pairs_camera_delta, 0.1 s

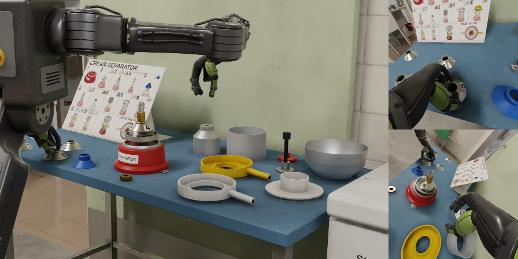R 32 -113 1792, -1 98 21, -69 -16 70, 38, tips 15 20 124, 24 74 125, 6 73 125, -10 40 66, -21 39 59. L -447 73 1940, 46 88 13, -16 22 -96, 17, tips 17 -23 107, 18 -68 108, 7 -43 67, -10 -40 59, -21 -40 54. Base. Camera 524, 1 -98 -22

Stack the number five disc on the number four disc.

R: position x=+0 y=+0 z=+0 grip=+1 thumb thumb_x=+1 thumb_y=-1 thumb_z=-1 index index_x=+0 index_y=+0 index_z=+0 middle middle_x=+0 middle_y=+0 middle_z=+0 ring ring_x=+0 ring_y=+0 ring_z=+0 little little_x=+0 little_y=+0 little_z=+0 | L: position x=+0 y=-7 z=-2 grip=-15 thumb thumb_x=+0 thumb_y=-8 thumb_z=-3 index index_x=+1 index_y=+10 index_z=-4 middle middle_x=+0 middle_y=+0 middle_z=-3 ring ring_x=+0 ring_y=+0 ring_z=-1 little little_x=+0 little_y=-1 little_z=-2 | base forward=+0 left=+0 turn_left=+0.0
